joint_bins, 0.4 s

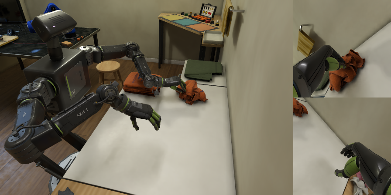R joints 95 60 -78 112 72 -65 36, 523 -204 197, 15 6 -99, 93 34 17, 60, tips 15 9 124, 21 84 125, 4 84 125, -12 85 122, -28 87 110. L joints 82 51 -104 104 -4 -73 96, 625 298 70, 59 33 -74, -75 -12 -65, 0, tips 13 -39 126, 17 -54 126, 4 -50 127, -12 -47 122, -28 -49 109. Torso joints 322. Base. Camera 697 -836 776, -22 80 -56, 97 25 -2

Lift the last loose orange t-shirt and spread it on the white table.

128 128 128 128 128 128 128 161 128 128 128 128 128 128 128 128 128 128 128 128 128 128 128 142 136 142 145 149 130 111 1 128 128 128 128 128 128 128 128 128 128 128 128 128 128 128 128 128 128 128
